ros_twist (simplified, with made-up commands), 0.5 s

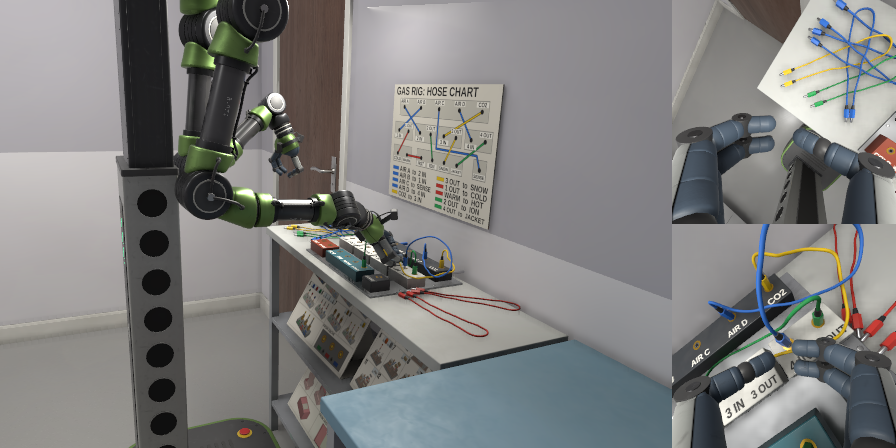R 491 -183 914, 66 -18 -73, -48 -85 -23, 16, tips 0 -17 130, 12 16 131, -12 17 131. L 355 337 1060, 10 33 -94, 49 -84 -24, 17, tips 0 17 129, 12 -16 131, -12 -16 131. Base. Camera -230 -1314 1334, 41 88 -24, 91 -42 3

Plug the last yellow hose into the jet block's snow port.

right_twist: {linear: {x: 0.024, y: -0.006, z: 0.000}, angular: {x: 0.00, y: 0.00, z: 0.00}}
right_gripper: {position: 0.011}
right_thumb: {thumb_x: 0.000, thumb_y: 0.004, thumb_z: -0.002}
right_index: {index_x: 0.000, index_y: -0.004, index_z: -0.002}
right_middle: {middle_x: 0.000, middle_y: -0.002, middle_z: -0.002}
left_twist: {linear: {x: -0.001, y: 0.000, z: 0.000}, angular: {x: 0.00, y: 0.00, z: 0.00}}
left_gripper: {position: 0.017}
left_thumb: {thumb_x: 0.000, thumb_y: 0.000, thumb_z: 0.000}
left_index: {index_x: 0.000, index_y: 0.000, index_z: 0.000}
left_middle: {middle_x: 0.000, middle_y: 0.000, middle_z: 0.000}
cmd_vel: {linear: {x: 0.000, y: 0.000}, angular: {z: 0.000}}
